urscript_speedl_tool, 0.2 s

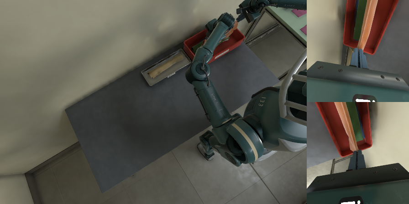R 424 904 780, -18 94 28, -49 -33 81, 2. L 237 904 662, -16 94 29, 48 33 -81, 2. Base. Camera 1133, -8 95 30, 100 9 0

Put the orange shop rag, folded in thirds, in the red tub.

speedl(in_tool([0.000, 0.019, 0.069, -0.02, -0.02, 0.02]), a=5) # right
rq_move(253) # right
speedl(in_tool([0.001, -0.015, 0.067, 0.02, 0.01, 0.00]), a=5) # left
rq_move(254) # left
set_base([0.000, 0.000, 0.00])
